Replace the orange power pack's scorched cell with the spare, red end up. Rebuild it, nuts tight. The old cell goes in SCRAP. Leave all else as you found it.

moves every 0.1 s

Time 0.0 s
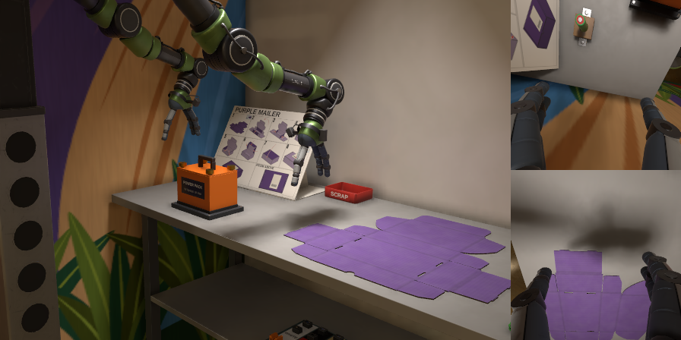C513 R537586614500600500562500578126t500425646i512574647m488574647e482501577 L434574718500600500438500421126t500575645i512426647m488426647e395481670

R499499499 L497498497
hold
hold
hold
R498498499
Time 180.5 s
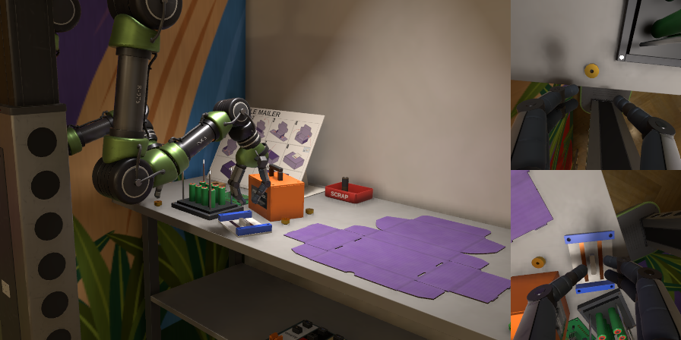C513 R495600598491599496410490458022t500480645i512519647m488519646e427569534 L420606647499600499571500429050t500534646i512467647m488467647e340567610

R502520496
hold
hold
hold
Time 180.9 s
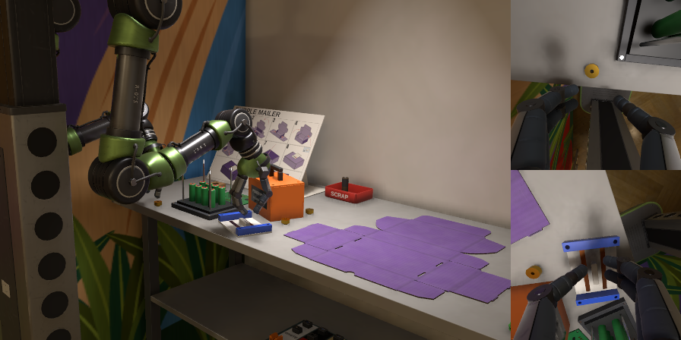C513 R495605597491600496410490458022t500480645i512519647m488519646e426569533 L420606647499600499571500429050t500534646i512467647m488467647e340567610

hold
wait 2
R496505508
R493512516
R490518522500499500500
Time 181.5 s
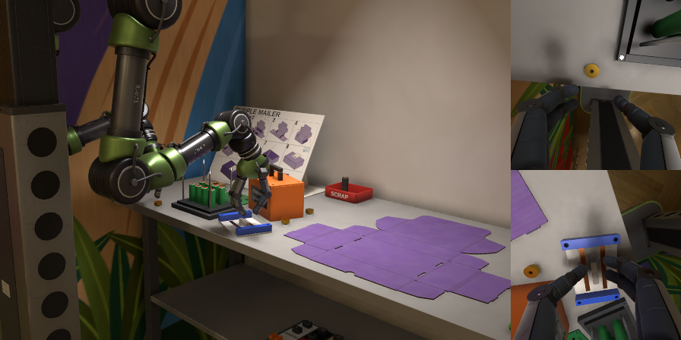C513 R495606599491600496410490458022t500480645i512519647m488519646e426569533 L420606647499600499571500429050t500534646i512467647m488467647e340567610

R490520523
R492521517
R495519510t500503500i500496500m500497500
R498514504500500500500t500504500i500495500m500496500
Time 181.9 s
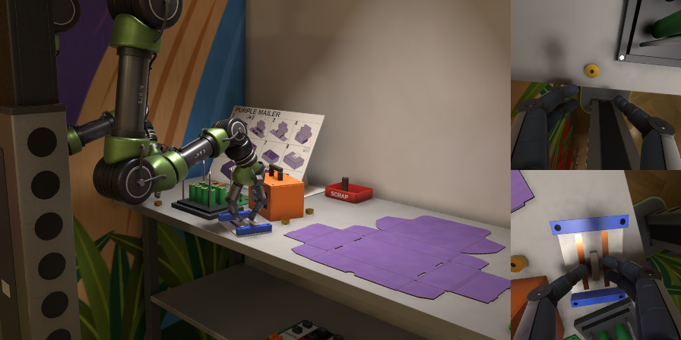C513 R492613605491599495410490457021t500480645i512518647m488519646e429569533 L420606647499600499571500429050t500534646i512467647m488467647e340567610

R499508501i500495500
R499504500t500504500i500495500m500496500
Rt500504500i500495500m500496500
Rt500504500i500495500m500496500
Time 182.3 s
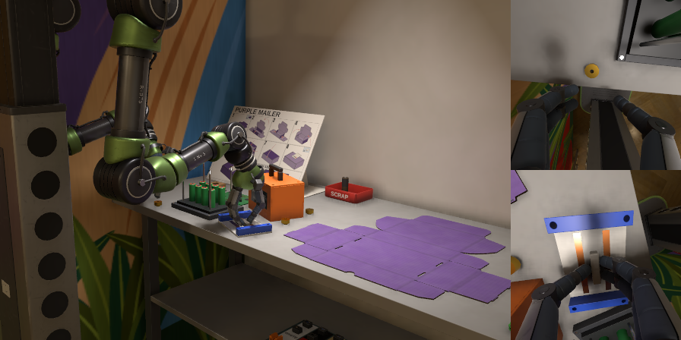C513 R492615605491599495410490458012t500484645i512513647m488515646e429569533 L420606647499600499571500429050t500534646i512467647m488467647e340567610

Rt500502500i500500499m500496500
R500498500t500499500i500500499m500496500
R500496500t500504498i500495498m500498499
Rt500512495i500488496m500492497
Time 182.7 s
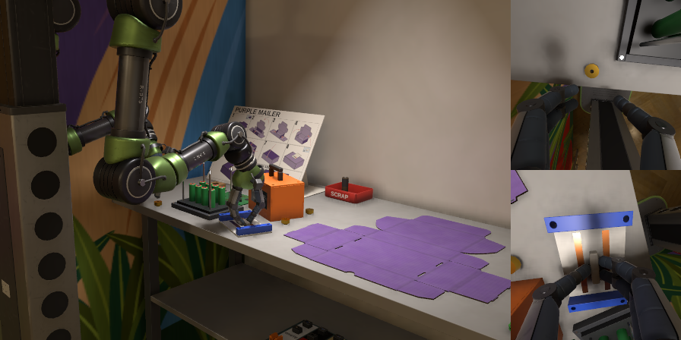C513 R492614605491599495410490458009t500485645i512511646m488511647e429569533 L420607647499600499571500429050t500534646i512467647m488467647e340567610

Rt500520491i500484494m500487494
Rt500521490i500484493m500485493
Ri500484493
Rt500519491
hold
R500497499
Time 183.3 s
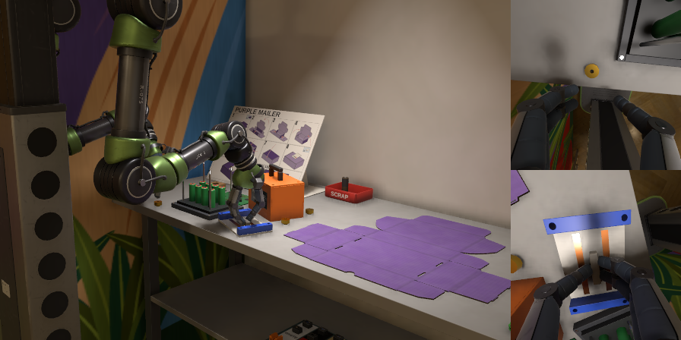C513 R492614606491599495410490458006t500487645i512511646m488511646e429569533 L420606647499600499571500429050t500534646i512467647m488467647e340567610

R499486499500499500500
R499472500500497500500
R499454501500495500500
R498441503500493500500
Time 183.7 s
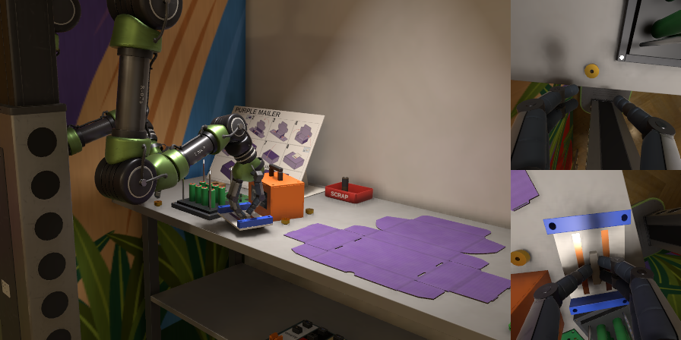C513 R492607606491599495411490455006t500487645i512511646m488511646e430569534 L420606647499600499571500429050t500534646i512467647m488467647e340567610

R494434507500492500500
R489432514500492500500
R483437523500492500500
R477443532500491500500
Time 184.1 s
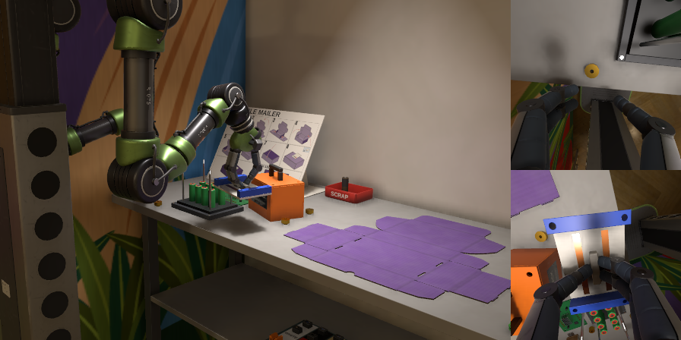C513 R490589608492600495415490449006t500487645i512511646m488511646e435571541 L420606647499600499571500429050t500534646i512467647m488467647e340567610

R471453541500491501500
R466461547500491501500
R462470552500492501500
R460477555500492500500
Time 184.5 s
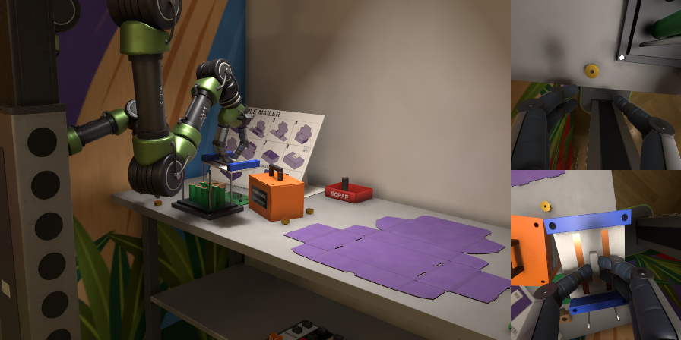C513 R480574623492600494421490440006t500487645i512511646m488511646e443571555 L420607647499600499571500429050t500534646i512467647m488467647e340567610

R459482557500492500500
R460486556500492501500
R465499549500492501500
R471513539500493501500
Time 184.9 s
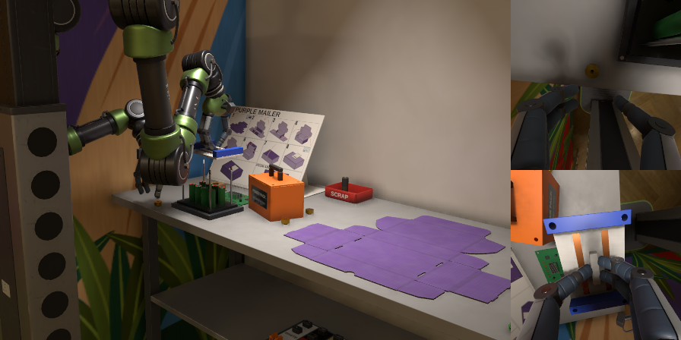C513 R468569641493599492426490433006t500488645i512511646m488511646e445568569 L420607647499600499571500429050t500534646i512467647m488467647e340567610

R481522524501494500500
R489523512501496500500
R495517504
hold
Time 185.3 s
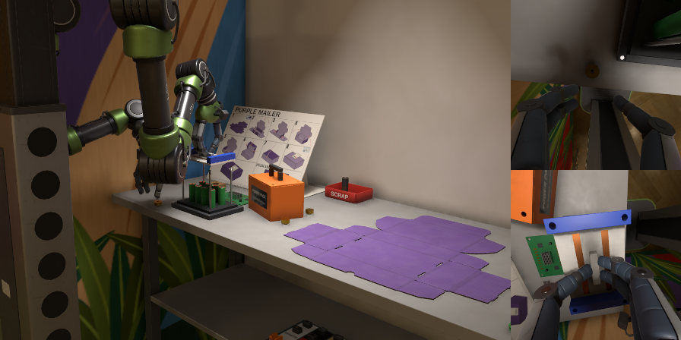C513 R463576647493599492430490430006t500488645i512511646m488511646e443568569 L420606647499600499571500429050t500534646i512467647m488467647e340567609

R500503500
hold
hold
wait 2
R499500498t500518491i500483492m500485493
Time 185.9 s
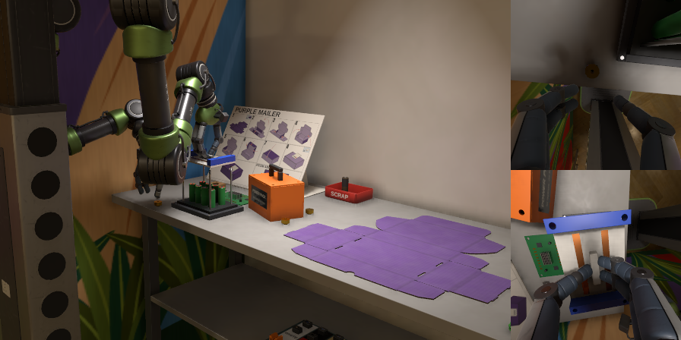C513 R463577647493599492430490429006t500488645i512511646m488511646e443569569 L420607647499600499571500429050t500534646i512467647m488467647e340567610

R500502498500501500500
R500505497499502499500
R500506497
R500507497
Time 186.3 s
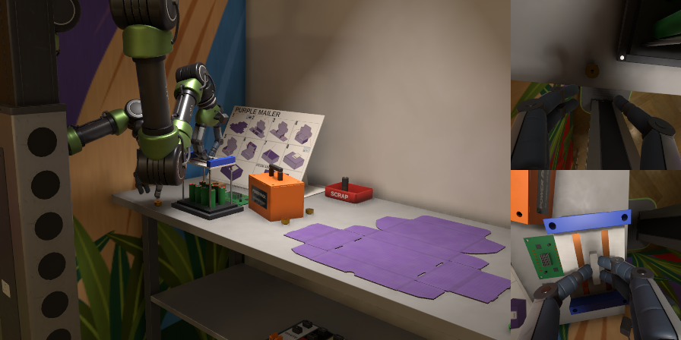C513 R463578647493599492429490430006t500487644i512510646m488511646e443569568 L420607647499600499571500429050t500534646i512467647m488467647e340567610

R500507498
R500507499
R500507499
R500499499
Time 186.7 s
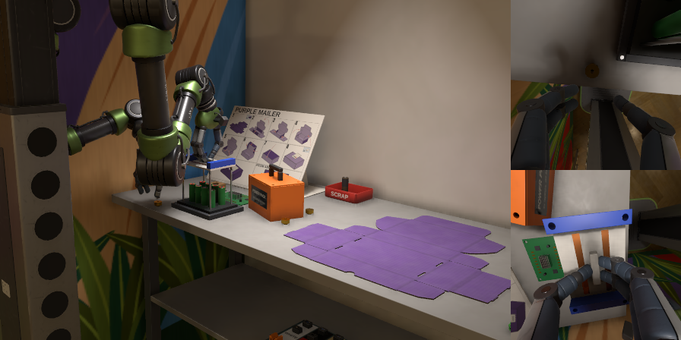C513 R463580646494599492429490431006t500488644i512510646m488511646e443569567 L420606647499600499571500429050t500534646i512467647m488467647e340567610

hold
hold
hold
hold
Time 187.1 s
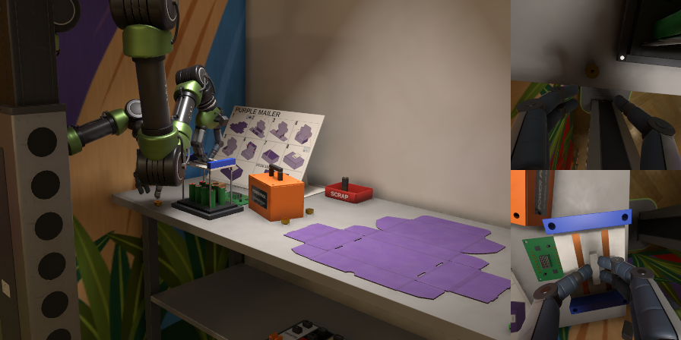C513 R463580646494599491429490431006t500487644i512510646m488511646e443569567 L420607647499600499571500429050t500534646i512467647m488467647e340567610

R499499499
R499498499
R499495499500501500500
R499493499
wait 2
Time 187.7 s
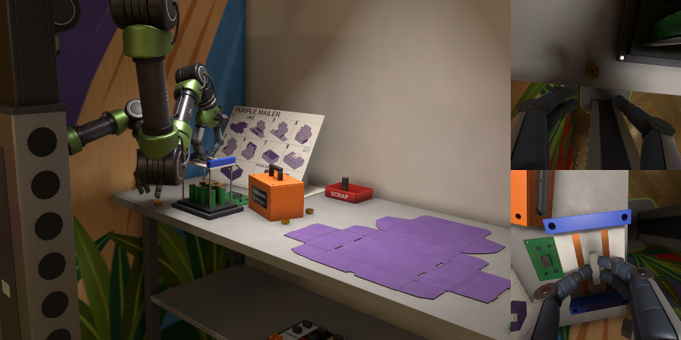C513 R463579646494599491428490431006t500487644i512510646m488511646e443569568 L420607647499600499571500429050t500534646i512467647m488467647e340567610

hold
hold
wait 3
R499500499
R498502499
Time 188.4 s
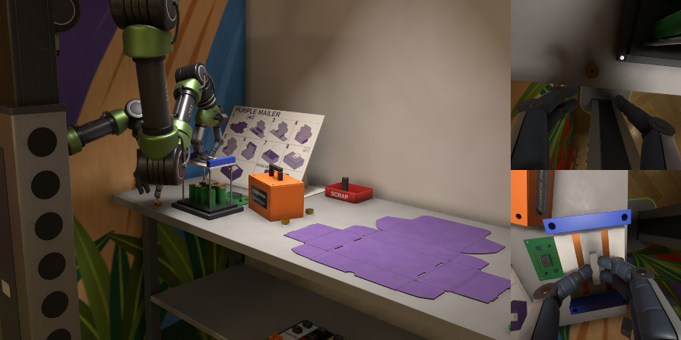C513 R463578646494599491428489431006t500487644i512510646m488511646e443569568 L420607647499600499571500429050t500534646i512467647m488467647e340567610

R497504500499500499500
R498506500
R498506500
R499507500
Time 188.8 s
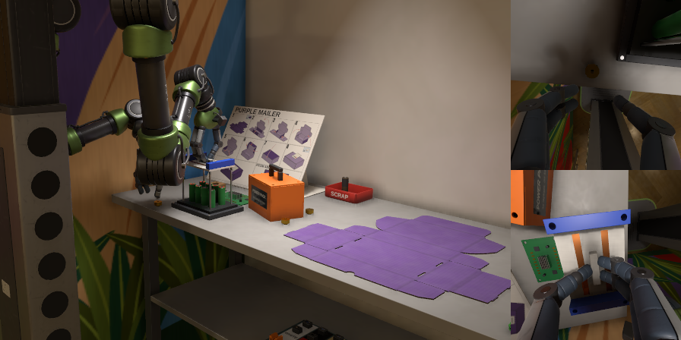C513 R462580647494599490428489431006t500487644i512510646m488511646e443569567 L420607647499600499571500429050t500534646i512467647m488467647e340567610

R499507499
R499506499t500517492i500483492m500485493
hold
hold
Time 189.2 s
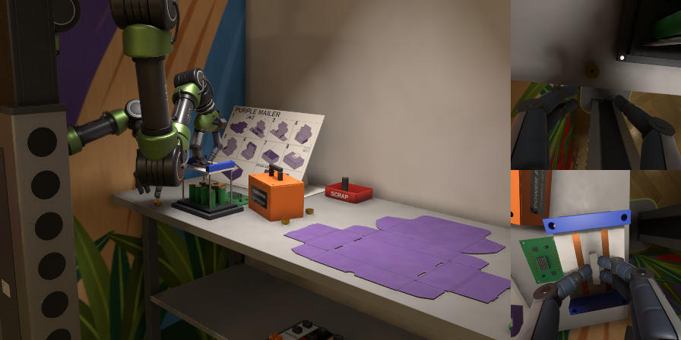C513 R462582647495599490428489432006t500487644i512510646m488511646e442569566 L420607647499600499571500429050t500534646i512467647m488467647e340567610

hold
R500510499 L502491506
R500520499 L506484516
R500529499 L513483533
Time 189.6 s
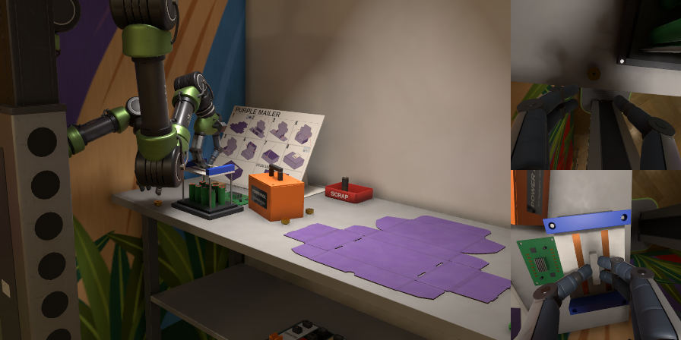C513 R462586647495599490428489431006t500487644i512510646m488511646e442569565 L421604650499600499571500429050t500534646i512467647m488467647e342567610

R500532498 L518488547
R500528499 L522493558
R500522499t500513495i500487495m500488495 L524497562
R500513499t500505498i500495498m500496498 L527498563
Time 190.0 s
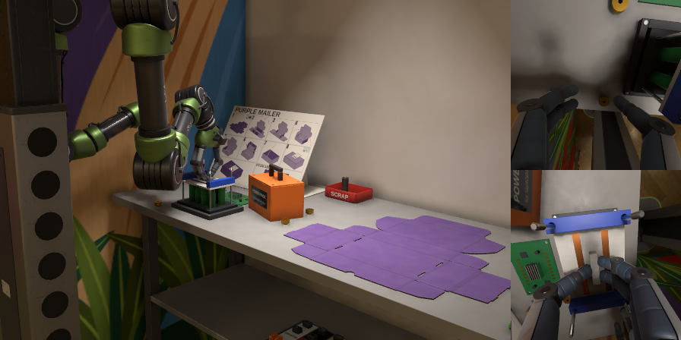C513 R462595647494599490428489432007t500487645i512510646m488511646e442570561 L428602668499600499571500429050t500534646i512467647m488467647e356571620

R500507499t500499500i500501500m500501500 L531499560
Rt500498500i500502500m500502500 L540499553
Rt500497500i500503500m500503500 L549499543
Rt500496500i500504500m500504500 L558499527
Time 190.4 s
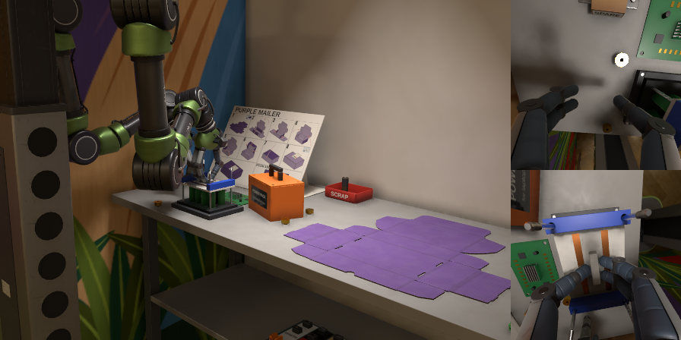C513 R462596647495599490428490431013t500484645i512513646m488514646e442570560 L440602684499600499571500429050t500534646i512467647m488467647e370570635

Rt500495500i500506500m500505500 L563499512
Rm500505500 L566499496
Rt500497501i500504500 L566499486
Rt500497501 L566499479
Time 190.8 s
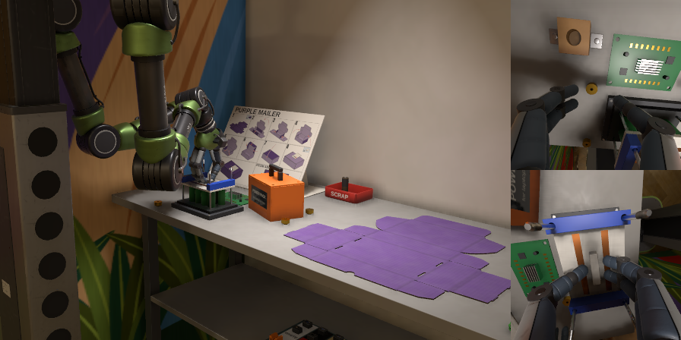C513 R462596647495599491428490431021t500480645i512519646m488519646e442570560 L461602685498600499571501429050t500534646i512467647m488467647e383567644

L564500476
L558504476
L550509479
Rt500498501 L535514485
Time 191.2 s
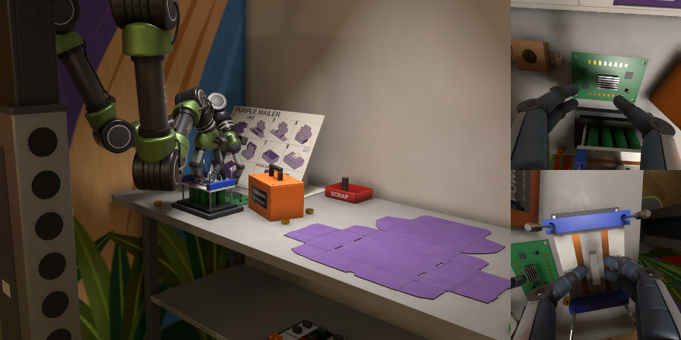C513 R463596647495599491428490431023t500480645i512519646m488519646e442570560 L479604678498600499571501429050t500534646i512467647m488467647e394563646

L520516490
L509513495
Rt500497501
hold
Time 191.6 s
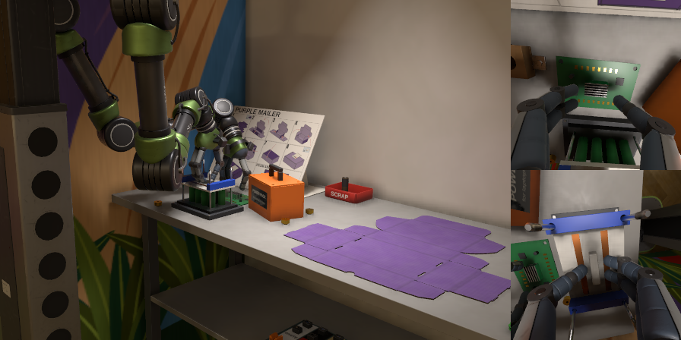C513 R462596647495599491428490431023t500479645i512519646m488519646e442570560 L482608677499600499571500429050t500534646i512467647m488467647e397562646

hold
hold
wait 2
R499488499500501500500t500495501i500503500m500503501 L499508499
R501475499t500494501 L499516499501501499500
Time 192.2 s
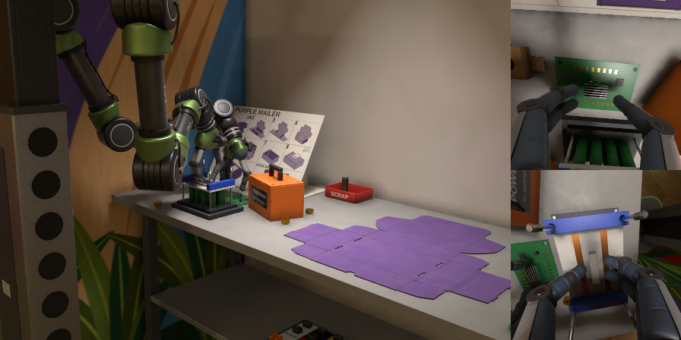C513 R462594646494599491428490432027t500476646i512521646m488520647e442570560 L483609677499600499571500429050t500534646i512467647m488467647e397562646

R509460499500504500500t500497500i500502500 L499520499
R520454497501507500500t500501499m500501500 L499519499t500495500i500505500m500504500
R537461495501510500500 L499514500t500492500i500507500m500508500
R551473493501511500500 L499509500t500495499i500504499m500504499
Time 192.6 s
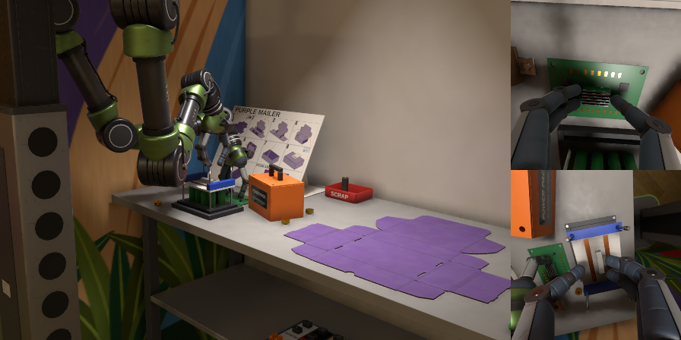C513 R468583646494599492424490436029t500476646i512522647m488522647e443569566 L483614677500600500570500429043t500530646i512471647m488470647e396563646

R561484491501512501500t500501500 Lt500497500i500503500m500503500
R565491491501512501500t500501500 L500501499i500505500m500505500
R567494490501512500500 Lt500499500m500504500
R566495491500511500500 Lt500498500i500501500m500501500
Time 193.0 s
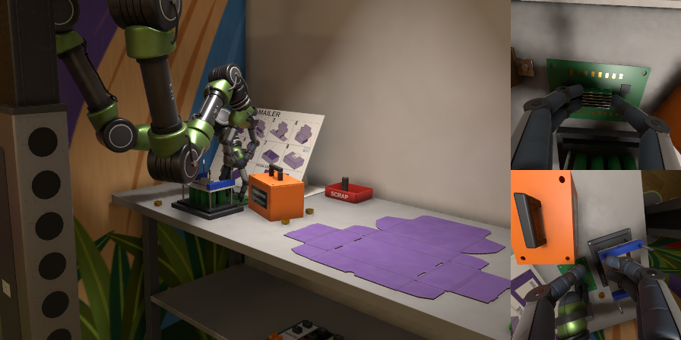C513 R490579644491599494416489448028t500477645i512522647m488522647e449568571 L483615677500600500570500429037t500529646i512474647m488474647e396563646

R561496491500511500500 L499498499t500491498i500505499m500504499
R555496492500510500500 L499496499t500484495i500509497m500508497
R543496494501508500500 Lt500482494i500512496m500512497
R532497495501506499500 Lt500484495i500513496
